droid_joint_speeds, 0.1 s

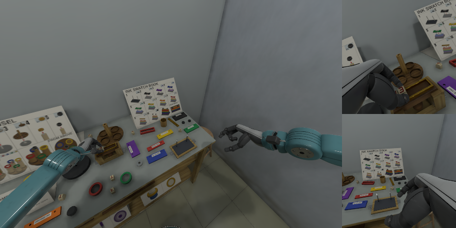R joints 121 82 -143 126 66 -15 69, 408 -235 249, 0 67 -74, 100 0 0, 34, tips 15 13 125, 15 80 125, 6 44 74. L joints 0 45 -9 107 17 -49 65, 484 375 104, 31 -25 -92, -85 -51 -15, 8, tips 15 -30 124, 16 -62 126, 6 -44 63. Torso joints 408. Base. Camera 123 -2 654, 76 -2 -65, -2 -100 0

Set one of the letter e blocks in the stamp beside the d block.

[0.00, 0.00, 0.00, 0.00, 0.00, 0.00, 0.00, 0.64, 0.000, 0.000, 0.000, 0.000, 0.000, 0.000, 0.000, 0.000, 0.000, 0.19, 0.09, -0.08, -0.14, 0.42, -0.18, -0.13, 1.00, 0.000, 0.000, 0.000, 0.000, 0.000, 0.000, 0.000, 0.000, 0.000, 0.000, 0.000, 0.000, 0.00]
